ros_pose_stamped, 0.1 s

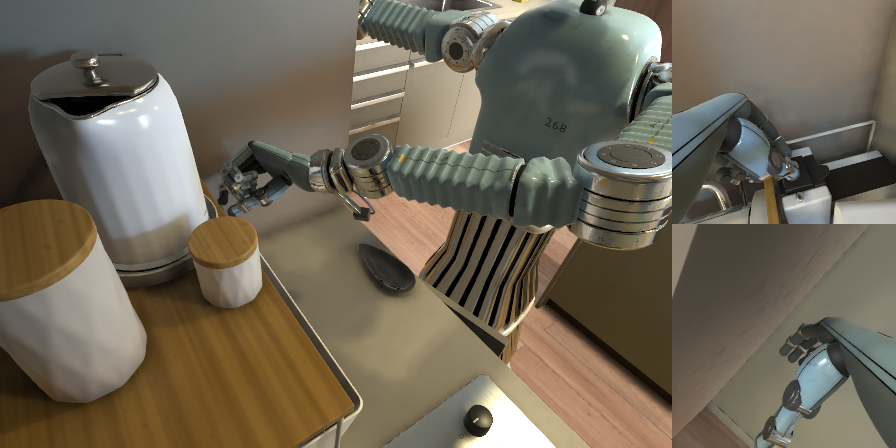R 372 -393 356, 0 0 -100, 100 0 0, 108, tips 16 23 126, 25 155 127, 7 155 127, -11 156 122, -28 156 103. L 592 -249 179, 86 -10 -50, 11 99 0, 0, tips 17 -73 126, 16 -105 127, 7 -69 81, -9 -63 72, -21 -61 62. Camera 836 222 602, -54 -51 -67, -72 69 5
right_pose: {position: {x: 0.3724, y: -0.3929, z: 0.3562}, orientation: {x: -0.707, y: -0.707, z: 0.000, w: 0.000}}
right_gripper: {position: 0.1080}
right_thumb: {thumb_x: 0.0161, thumb_y: 0.0228, thumb_z: 0.1263}
right_index: {index_x: 0.0249, index_y: 0.1553, index_z: 0.1273}
right_middle: {middle_x: 0.0065, middle_y: 0.1551, middle_z: 0.1273}
right_ring: {ring_x: -0.0114, ring_y: 0.1558, ring_z: 0.1225}
right_little: {little_x: -0.0280, little_y: 0.1559, little_z: 0.1030}
left_pose: {position: {x: 0.5916, y: -0.2486, z: 0.1790}, orientation: {x: 0.049, y: 0.864, z: -0.029, w: 0.501}}
left_gripper: {position: 0.0000}
left_thumb: {thumb_x: 0.0171, thumb_y: -0.0727, thumb_z: 0.1264}
left_index: {index_x: 0.0163, index_y: -0.1052, index_z: 0.1273}
left_middle: {middle_x: 0.0071, middle_y: -0.0687, middle_z: 0.0810}
left_ring: {ring_x: -0.0095, ring_y: -0.0626, ring_z: 0.0717}
left_little: {little_x: -0.0205, little_y: -0.0607, little_z: 0.0625}

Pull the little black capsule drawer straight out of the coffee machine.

right_pose: {position: {x: 0.3724, y: -0.3929, z: 0.3563}, orientation: {x: -0.707, y: -0.707, z: 0.000, w: 0.001}}
left_pose: {position: {x: 0.5998, y: -0.2506, z: 0.1756}, orientation: {x: 0.049, y: 0.864, z: -0.029, w: 0.501}}
left_thumb: {thumb_x: 0.0163, thumb_y: -0.0728, thumb_z: 0.1263}
left_index: {index_x: 0.0160, index_y: -0.1046, index_z: 0.1273}
left_middle: {middle_x: 0.0075, middle_y: -0.0690, middle_z: 0.0816}
left_ring: {ring_x: -0.0097, ring_y: -0.0627, ring_z: 0.0720}
left_little: {little_x: -0.0196, little_y: -0.0607, little_z: 0.0624}
